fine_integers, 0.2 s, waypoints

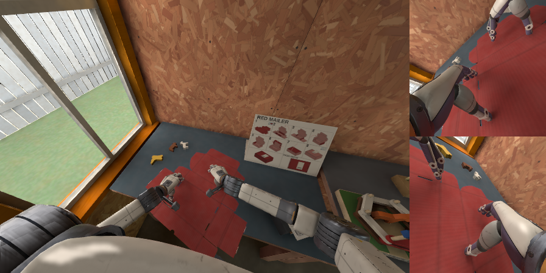R 491 75 25, 13 11 -99, 75 63 17, 96, tips 14 -9 123, 21 106 124, 4 106 125, -13 107 122, -28 104 102. L 384 254 23, 17 -1 -99, -98 10 -17, 96, tips 15 13 122, 21 -106 124, 4 -106 125, -13 -107 122, -28 -104 102. Camera 126 22 748, 67 20 -72, 28 -96 0
49119,7483,2454,12913,27728,2360,9600,1440,-903,12289,2111,10567,12423,396,10635,12531,-1254,10673,12161,-2811,10441,10220,38360,25402,2334,-20224,22444,-1838,9600,1526,1338,12246,2111,-10567,12423,396,-10621,12529,-1255,-10689,12155,-2816,-10437,10222

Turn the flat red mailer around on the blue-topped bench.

49217,7475,2181,12879,27684,2462,9600,1393,-669,12372,2112,10562,12425,393,10631,12533,-1256,10666,12164,-2812,10435,10223,38341,25502,2105,-20198,22385,-1908,9600,1620,1130,12254,2112,-10565,12424,395,-10618,12530,-1257,-10691,12154,-2817,-10436,10223
